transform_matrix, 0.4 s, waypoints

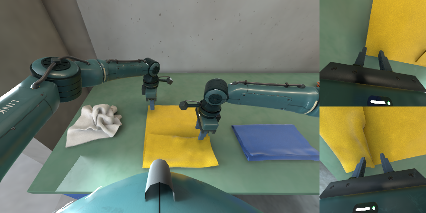R 398 -164 851, 1 0 -100, 100 -2 1, 42. L 573 37 835, 0 0 -100, -100 0 0, 35. Base. Head 0 45. Camera 110 0 1286, 71 0 -71, 0 -100 0
right matrix: 0.019 1.000 0.007 0.398 1.000 -0.019 -0.004 -0.164 -0.004 0.007 -1.000 0.851; gripper: 0.042
left matrix: -0.004 -1.000 0.000 0.573 -1.000 0.004 -0.001 0.037 0.001 0.000 -1.000 0.835; gripper: 0.035
base: 0.000 0.000 0.000
head: -0.001 0.787

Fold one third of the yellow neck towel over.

right matrix: 0.019 1.000 0.001 0.383 1.000 -0.019 -0.003 -0.164 -0.003 0.001 -1.000 0.822
left matrix: -0.004 -1.000 0.000 0.573 -1.000 0.004 -0.001 0.036 0.001 0.000 -1.000 0.835
head: -0.001 0.786
